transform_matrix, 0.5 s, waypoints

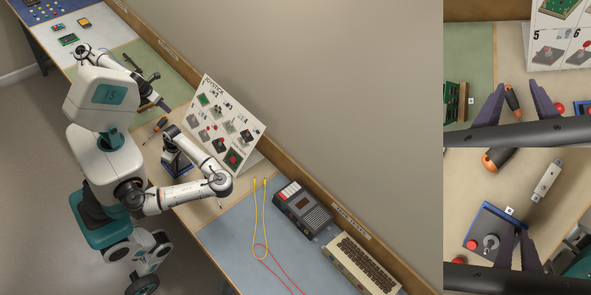R 298 -54 48, 0 1 -100, -88 -47 0, 14. L 405 232 132, 47 -1 -88, 16 -98 10, 50. Base. Camera -99 -915 1483, 36 48 -80, 83 -55 5
right matrix: 0.474 -0.880 -0.001 0.298 -0.880 -0.474 0.007 -0.054 -0.006 -0.003 -1.000 0.048; gripper: 0.014
left matrix: 0.870 0.163 0.466 0.405 0.190 -0.982 -0.011 0.232 0.455 0.098 -0.885 0.132; gripper: 0.050
base: 0.000 0.000 0.000

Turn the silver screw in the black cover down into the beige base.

right matrix: 0.983 -0.182 -0.006 0.297 -0.182 -0.983 0.004 -0.054 -0.006 -0.003 -1.000 0.048
left matrix: 0.870 0.163 0.466 0.405 0.190 -0.982 -0.011 0.232 0.456 0.098 -0.885 0.132
